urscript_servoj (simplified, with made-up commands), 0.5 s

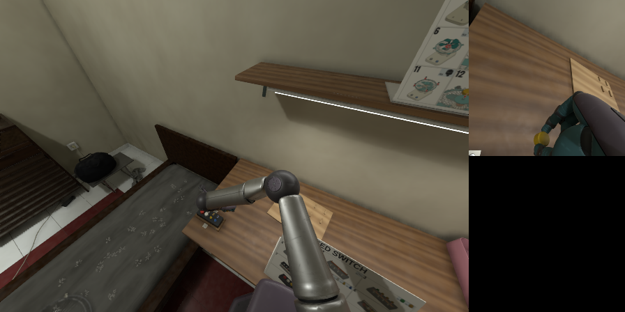R joints -41 74 46 81 90 -80 -38, 354 456 94, 0 0 -100, 91 -42 0, 7, tips 15 32 124, 15 62 125, 7 45 63, -10 42 56, -22 42 51. Torso joints 806. Base. Camera 12 200 896, 62 38 -69, 52 -85 0
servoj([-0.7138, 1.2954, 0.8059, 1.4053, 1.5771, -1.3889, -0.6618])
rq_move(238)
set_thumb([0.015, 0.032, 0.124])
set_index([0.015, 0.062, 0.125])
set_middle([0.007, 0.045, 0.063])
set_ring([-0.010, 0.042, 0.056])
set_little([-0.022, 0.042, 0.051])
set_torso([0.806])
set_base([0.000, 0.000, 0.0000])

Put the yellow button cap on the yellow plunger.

servoj([-0.9188, 1.3854, 0.8328, 1.2192, 1.6157, -1.4695, -0.6537])
rq_move(255)
set_thumb([0.016, 0.046, 0.120])
set_index([0.017, 0.048, 0.121])
set_little([-0.021, 0.042, 0.051])
set_base([0.000, 0.000, 0.0001])
